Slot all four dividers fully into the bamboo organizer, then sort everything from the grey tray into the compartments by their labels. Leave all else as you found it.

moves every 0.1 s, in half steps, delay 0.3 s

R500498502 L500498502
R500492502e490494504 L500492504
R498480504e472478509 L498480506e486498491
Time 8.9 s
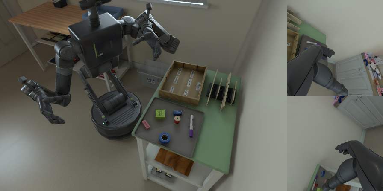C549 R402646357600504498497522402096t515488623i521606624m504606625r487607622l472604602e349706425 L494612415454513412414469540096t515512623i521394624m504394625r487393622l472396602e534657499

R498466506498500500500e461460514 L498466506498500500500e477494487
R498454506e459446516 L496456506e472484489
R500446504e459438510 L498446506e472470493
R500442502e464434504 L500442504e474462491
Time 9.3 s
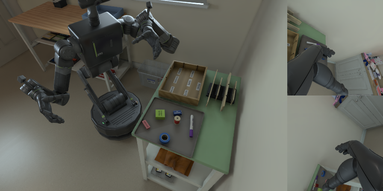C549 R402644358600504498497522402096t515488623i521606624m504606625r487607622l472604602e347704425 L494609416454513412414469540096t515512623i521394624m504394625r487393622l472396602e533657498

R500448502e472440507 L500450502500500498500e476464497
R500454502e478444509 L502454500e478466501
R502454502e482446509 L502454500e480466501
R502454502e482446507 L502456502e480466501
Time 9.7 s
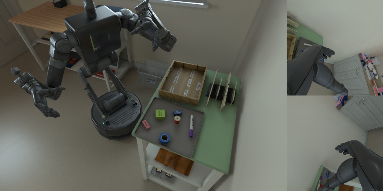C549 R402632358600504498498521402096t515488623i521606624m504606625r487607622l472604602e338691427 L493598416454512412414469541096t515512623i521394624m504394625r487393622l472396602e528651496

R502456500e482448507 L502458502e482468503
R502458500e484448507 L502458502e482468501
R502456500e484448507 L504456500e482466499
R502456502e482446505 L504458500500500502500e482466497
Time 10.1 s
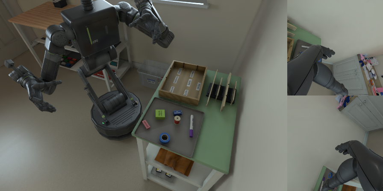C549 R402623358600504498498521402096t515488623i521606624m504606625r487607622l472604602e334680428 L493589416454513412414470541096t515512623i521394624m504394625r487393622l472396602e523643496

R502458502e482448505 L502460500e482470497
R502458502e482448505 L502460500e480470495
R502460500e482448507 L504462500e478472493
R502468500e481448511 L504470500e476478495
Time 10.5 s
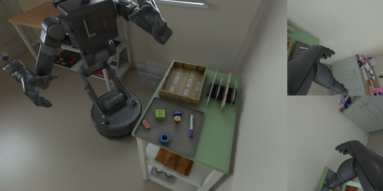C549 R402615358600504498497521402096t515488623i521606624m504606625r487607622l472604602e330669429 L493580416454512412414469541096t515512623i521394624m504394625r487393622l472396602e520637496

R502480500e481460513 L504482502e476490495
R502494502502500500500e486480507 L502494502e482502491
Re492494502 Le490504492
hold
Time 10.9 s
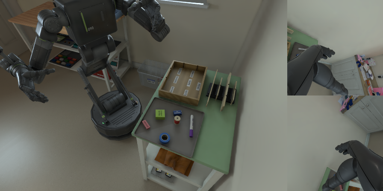C549 R402608357600504498497521402096t515488623i521606624m504606625r487607622l472604602e327658431 L494573415454512412414469541096t515512623i521394624m504394625r487393622l472396602e515631495

hold
hold
hold
R502496502 B503497501
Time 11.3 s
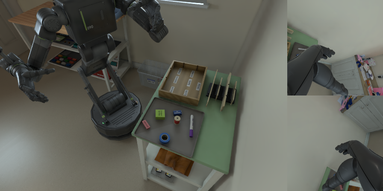C549 R402608357600504498497522402096t515488623i521606624m504606625r487607622l472604602e325655432 L494573415454512412414469541096t515512623i521394624m504394625r487393622l472396602e513632494

B510491503
B518483506
L502502490502500500500 B526476509
L501502488 B534469512
B539464514
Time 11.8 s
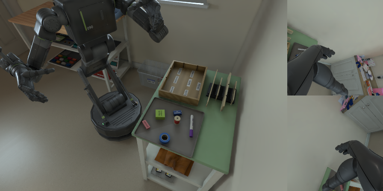C549 R403607355600504499498521402096t515488623i521606624m504606625r487607622l472604602e325655429 L494572414454512412414469540096t515512623i521394624m504394625r487393622l472396602e513632492

B543460515
B546457516
B549455516
B549455517
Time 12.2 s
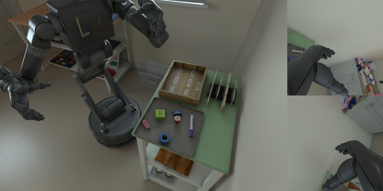C549 R408608333600504503502522402096t515488623i521606624m504606625r487607622l472604602e327655407 L497573395458513410412469537096t515512623i521394624m504394625r487393622l472396602e512631477

L504500498 B548457517
B545460515
B541463514
B535468512
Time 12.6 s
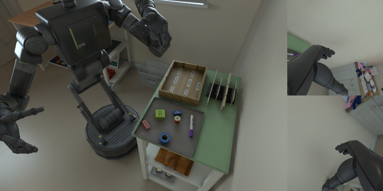C549 R415608305600504508507522403096t515488623i521606624m504606625r487607622l472604602e330655375 L501573371462513408411469532096t515512623i521394624m504394625r487393622l472396602e513631453

B529473510
B521480507
B513488505
B505495502
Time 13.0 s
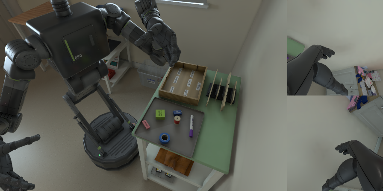C549 R423608282599504512511522403096t515488623i521606624m504606625r487607622l472604602e336655348 L506573351466513407409469529096t515512623i521394624m504394625r487393622l472396602e514631434

hold
hold
hold
hold
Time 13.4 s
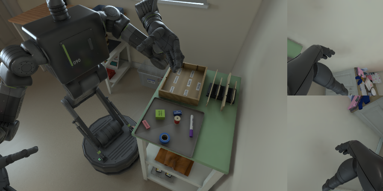C549 R425608276599504513512522403096t515488623i521606624m504606625r487607622l472604602e337655338 L507573346467513406409469528096t515512623i521394624m504394625r487393622l472396602e515631427

hold
hold
hold
hold
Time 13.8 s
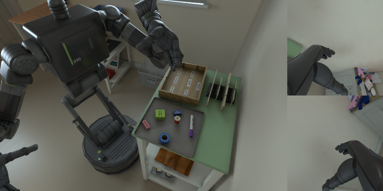C549 R425608276599504513512522403096t515488623i521606624m504606625r487607622l472604602e337655338 L507573347467513406409469528096t515512623i521394624m504394625r487393622l472396602e515631427

hold
hold
hold
Li501500500r500508501l500501501
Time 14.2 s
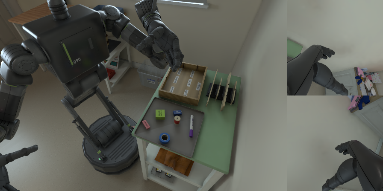C549 R425608276599504513512522403096t515488623i521606624m504606625r487607622l472604602e337655338 L507573347467513406409469528096t515512623i521394624m504394625r487393622l472396602e515631427

Li502500500m501500500r500538496l502520507
Lm502500500r502563471l505552498
Li502500500r502552451l507562471
Lr502525452l505540452
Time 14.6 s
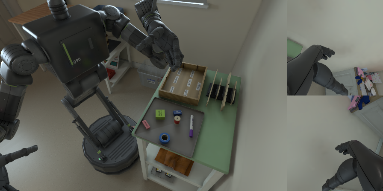C549 R425608276599504513512522403096t515488623i521606624m504606625r487607622l472604602e337655338 L507573347467513406409469528096t515512623i522395624m504394625r487399622l472397603e515631427

Lr501504474l502512464
Ll500499483
hold
R506500506 L506502506502500498500t500495501i500508501m500506500r500500498l500500497
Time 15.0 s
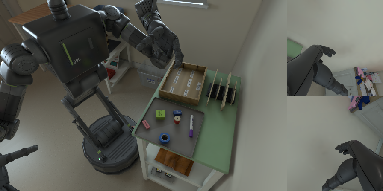C549 R425608276599504513512522403096t515488623i521606624m504606625r487607622l472604602e337655338 L507573347467513406409469528096t515512623i524395624m506394625r490460569l479462565e515631427

R511500515498496502500 L516506511504502496500t500489501i500514501m500511500r500500499
R525504527496492504500 L531516521508502494500t500489501i500514500m500512500
R538506540496486508500 L546526534514504491500t500487500i500511500m500512500
R550510554494482510500 L560538543521504487500t500488500i500512500m500512500
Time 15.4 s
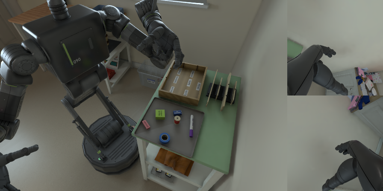C549 R425608277599504513512522403096t515488623i521606624m504606625r487607622l472604602e337655338 L507573347467514407409469528095t515509624i524400625m506397625r490460566l478461560e515631427

R559512565491478512500 L574544551527504485500t500487500i500512500m500512500
R565514571491476512500 L578548556529506483500t500487500i500512500m500512500
R567514571491476514500 L578550556527506481500t500489500i500512500m500512500
R567516571489476514500 L578552554527506481500t500490500i500512500m500512500
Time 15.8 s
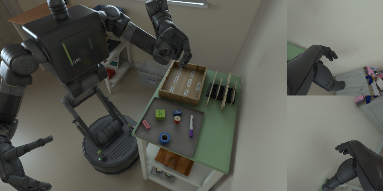C549 R434610286597510523521519404096t515488623i521606624m504606625r487607622l472604602e337654337 L518580354466527410407473527062t515493624i524417625m506414625r490460566l478461560e518632436

R565516571489476512500e525494469 L578552554527506481500t500491500i500512500m500512500
R565518571491476512500e534496468 L578554554527506481500t500490500i500506500m501512500
R567520571491476514500e542494466 L576556554527504481500t500490500i500504500m501505500
R565520569491478514500e548494464 L574556553527504481500t500500499
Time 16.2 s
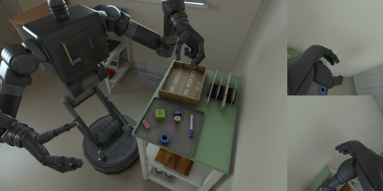C549 R447614301590521538536515408096t515488623i521606624m504606625r487607622l472604602e339652332 L534592366467549419406480526033t515479624i524433626m506429625r490460566l478461560e522631451

R565520571491478512500e556498469 L572558551527506483500t501491497i499507498m499506498r500500498l501499499
R565522571491476512500e563502471 L572560549527506483500t500499500i500501500m500502500r500499500l501500500
R565522569491476512500e571502475 L572558549525504481500t500494499i499503499m500503499
R565524569491476512500e577504482 L572562549525504479500t501483494i499508497m500508496r500500498l500500498
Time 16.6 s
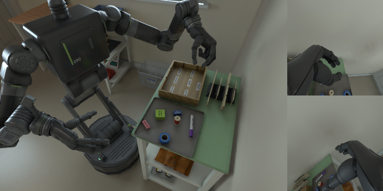C549 R460619317580531551550513414096t515488623i521606624m504606625r487607622l472604602e348651325 L550605378472568432404488527019t515471624i524438626m507436625r490460566l478461560e523630464

R563524569491478512500e581506488 L570564549525504481500t500501501i500498501m500499501r500501500l500499500
R563526569489478514500e582504492 L568562549525506481500t500500501i500499500m500501500
R563528569491478514500e584504498 L566564549525506481500t499509504i501494502m500495503r500500501l500500501
R563528569491476512500e584502502 L566564547525504481500m500497501
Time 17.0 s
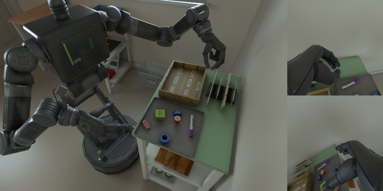C549 R474624332567541562563513423096t515488623i521606624m504606625r487607622l472604602e362652320 L565618388480582447404495529000t516458621i523446623m506444623r490460565l479461558e522629473

R563530569491476512500e582502508 L566568545523504481500
R561530569491478512500 L564566545523504481500t500501500i500499500
R561530569491478512500 L564566547523504481500
R561532567491478512500 L562568545523504481500
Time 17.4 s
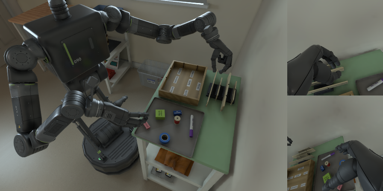C549 R487631347552551569574514434096t515488623i521606624m504606625r487607622l472604602e380653319 L580633399489592463405502532012t515467625i524440625m506439625r490460566l479461559e521628479

R561534567492478510500 L562568545523504481500
R561534567492478510500e579492528 L558568543521504481500
R561534569491478512500e579478520 L554568539521504483500
R561534571491478512500e576454502 L545566532517504485500
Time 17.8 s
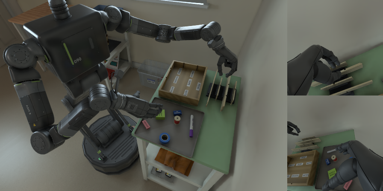C549 R500639362535559573582518446096t515488623i521606624m504606625r487607622l472604602e397651322 L595648410500598479407508536013t515467624i524439625m506439625r490460566l479461559e520628482

R561534569491480512500e574446499 L531556523513502489500
R555534563492480510500 L515544515
R549530556494482508500 L506528506502500496500
R538522544494486506500 L500514500
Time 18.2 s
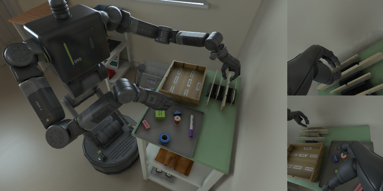C549 R514648378516567573589523460096t515488623i521606624m504606625r487607622l472604602e417643325 L607664418511599493410513541013t515467624i524439625m506439625r490460566l479461559e519631481

R525512529496492504500
R511506517498496502500
hold
hold
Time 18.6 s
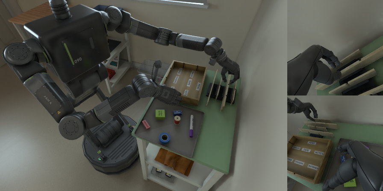C549 R522653387505570571591525469096t515488623i521606624m504606625r487607622l472604602e426640330 L608669419513599494410514541013t515467624i524439625m506439625r490460566l479461559e518632481

R498498498
hold
R498498500
hold
R496496500 L496494502
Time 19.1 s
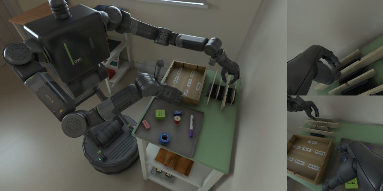C549 R523654388504570571592526469096t515488623i521606624m504606625r487607622l472604602e429639332 L608669419513599494410514541013t515467624i524439625m506439625r490460566l479461559e518632481

R494494500 L494492500
hold
hold
R498498500 L498496500
hold
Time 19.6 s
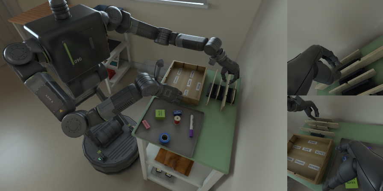C549 R523654389504570571592526469096t515488623i521606624m504606625r487607622l472604602e428639332 L608668419513599494410514541013t515467624i524439625m506439625r490460566l479461559e518632481

L498498500t500502500i500498500m500498500
L500506498504500504500t500503500i500497500m500497500
L504516496506500510500t500503500
L508526494507500514500
L508532492507500516500
L504532494505500512500
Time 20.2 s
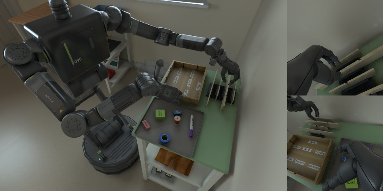C549 R523654389504570571592526469096t515488623i521606624m504606625r487607622l472604602e428639332 L608669419510599495410511541018t515469624i524437625m506437625r490460566l479461559e519632480

L502528498504500506500
L498526500
L496526500
L498522500500500500500
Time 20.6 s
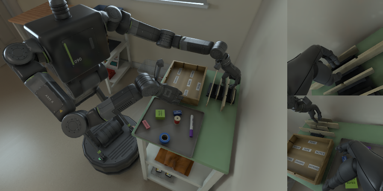C549 R523654388504570571592526469096t515488623i521606624m504606625r487607622l472604602e428639332 L610677418500600500409500541020t515471624i524436625m506436625r490460566l479461559e521631471

L498514500
L498506500
hold
hold
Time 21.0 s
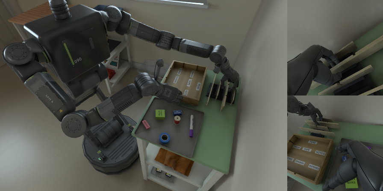C549 R523654389504570571592526469096t515488623i521606624m504606625r487607622l472604602e428639332 L610682418500600500409500541020t515471624i524436625m506436625r490460566l479461559e521632469

hold
Lt500494500i498503500m498504500
hold
Lt501494500i498503500
Lt501496500i499503500m499504500
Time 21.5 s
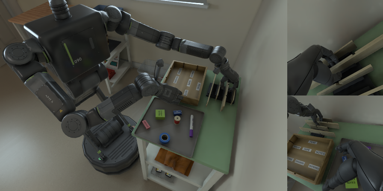C549 R523654389504570571592526469096t515488623i521606624m504606625r487607622l472604602e428639332 L610683418500600500409500541019t515471624i524436625m506436625r490460566l479461559e521633469

Li500503500
Lt500498500i500503500m500504500
Lt500497500i500503500m500505499
Lt500495499i500503500m500506498
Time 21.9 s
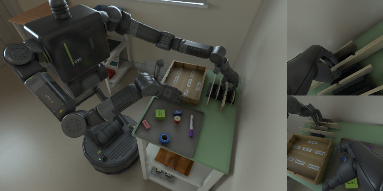C549 R523654389504570571592526469096t515488623i521606624m504606625r487607622l472604602e428639332 L610683418500600500409500541008t515464625i521440625m504440626r490460566l479461559e521633469

Lt500493498i499503500m500506497
Li499505499
Lt499493498
Lt499492498
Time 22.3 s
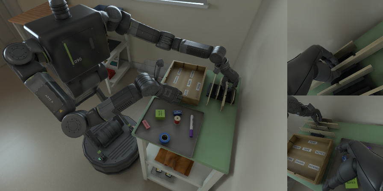C549 R523654389504570571592526469096t515488623i521606624m504606625r487607622l472604602e428639332 L610683418500600500409500541006t515464625i522442626m504443626r490460566l479461559e521633469

hold
L496494500
L496488500
L498476500
L498460500
L498450500
